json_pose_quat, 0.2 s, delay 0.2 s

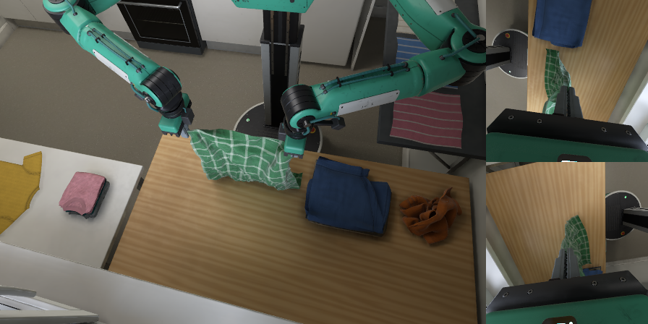R 580 -161 1219, -1 0 -100, -100 0 1, 2. L 583 164 1223, 0 1 -100, 100 1 0, 3. Base. Camera 981 189 1984, -40 -19 -90, -24 97 -9
{"right": {"position": [0.580, -0.161, 1.219], "rotation": [0.001, 0.708, -0.706, -0.003], "gripper": 0.002}, "left": {"position": [0.583, 0.164, 1.223], "rotation": [0.002, -0.705, -0.709, -0.002], "gripper": 0.003}, "base": [0.000, 0.000, 0.000]}

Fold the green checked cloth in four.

{"right": {"position": [0.628, -0.161, 1.178], "rotation": [0.000, 0.708, -0.706, -0.002], "gripper": 0.000}, "left": {"position": [0.631, 0.164, 1.182], "rotation": [0.000, -0.705, -0.709, -0.003], "gripper": 0.006}}
